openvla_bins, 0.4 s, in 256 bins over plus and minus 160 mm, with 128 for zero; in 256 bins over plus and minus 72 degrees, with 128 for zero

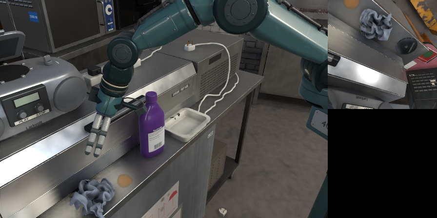R -162 58 651, -37 80 47, 4 52 -85, 106, tips 0 -84 109, 10 83 110, -10 82 110. Camera 670, 0 -85 -52

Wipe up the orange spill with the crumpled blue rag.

128 155 144 128 128 128 255 128 128 128 128 128 128 128 128 128
